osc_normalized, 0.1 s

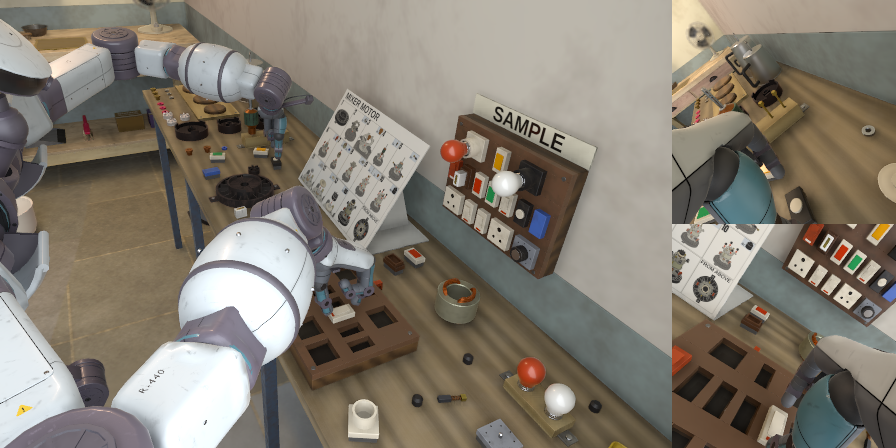R 648 -306 77, 0 1 -100, 100 1 0, 22, tips 21 29 153, 22 88 155, 9 54 93. L 785 414 65, 0 0 -100, -17 -98 0, 35, tips 21 -20 153, 22 -96 155, 9 -54 93. Camera 314 -902 686, 39 74 -54, 90 -44 4

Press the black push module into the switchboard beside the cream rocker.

[0.001, 0.000, 0.000, 0.000, 0.000, 0.000, 0.65, 0.000, 0.000, 0.000, 0.000, 0.000, 0.000, 0.000, 0.000, 0.000, 0.001, 0.000, 0.000, 0.000, 0.000, 0.000, 0.42, 0.000, 0.000, 0.000, 0.000, 0.000, 0.000, 0.000, 0.000, 0.000]
